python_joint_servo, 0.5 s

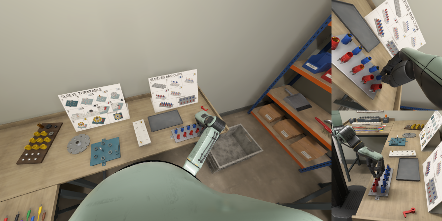R joints 54 13 98 26 -77 -63, 489 -410 108, 7 -29 -95, 99 10 4, 0, tips 19 47 149, 31 62 151, 8 63 150, -13 49 74. Torso joints 761. Base. Head -17 52. Camera 101 -22 884, 59 -18 -79, -29 -96 0
arm.servo_j([0.942, 0.235, 1.707, 0.455, -1.351, -1.105])
arm.gripper.move(0.000)
arm.move_thumb(0.019, 0.047, 0.149)
arm.move_index(0.031, 0.062, 0.151)
arm.move_middle(0.008, 0.063, 0.150)
arm.move_ring(-0.013, 0.049, 0.074)
torso.move(0.761)
base.move(0.000, 0.000, 0.000)
head.move(-0.298, 0.908)

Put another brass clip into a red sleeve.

arm.servo_j([0.964, 0.198, 1.681, 0.412, -1.209, -1.118])
arm.move_thumb(0.020, 0.050, 0.147)
arm.move_index(0.030, 0.059, 0.150)
arm.move_middle(0.008, 0.062, 0.149)
arm.move_ring(-0.013, 0.050, 0.074)
